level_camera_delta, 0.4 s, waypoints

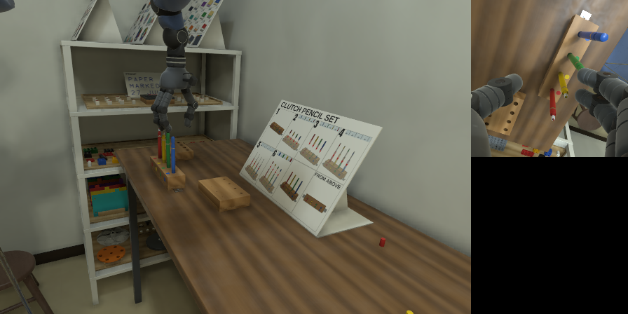R -181 228 994, 0 100 0, -65 0 -76, 70, tips 0 -47 177, 15 45 178, -15 46 179. Base. Camera 412, 2 32 95, 100 -5 0

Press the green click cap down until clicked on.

R499506499500500500501t500500500i500501501m500500500 B500500500
